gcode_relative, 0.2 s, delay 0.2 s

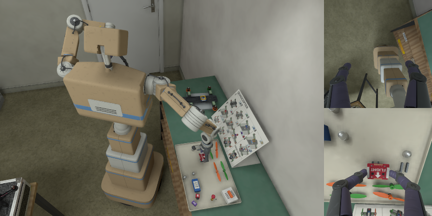R -91 -580 48, 0 0 -100, 92 39 0, 48, tips 0 -33 146, 0 32 147. L 383 144 279, 0 0 -100, 0 -100 0, 126, tips 0 75 146, 0 -74 147. Base. Camera -814 -511 1293, 64 17 -75, 25 -97 -1

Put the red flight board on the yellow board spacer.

T1 G91 G1 X43.4 Y4.8 Z2.9 A-0.1 B0.1 C-0.4 S33.8
